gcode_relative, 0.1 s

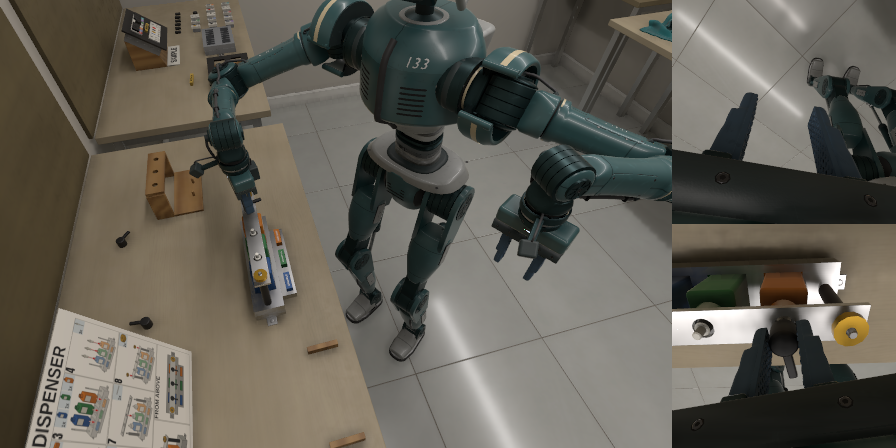R 437 -167 988, -3 1 -100, -32 -95 0, 23. L 260 408 1111, 0 0 -100, -1 -100 0, 46. Base. Camera 771 486 1687, -47 -48 -74, -70 71 -2

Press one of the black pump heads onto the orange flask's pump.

T1 G91 G1 X0.1 Y-0.3 Z-4.4 A0.0 B-0.1 C-0.3 S14.9
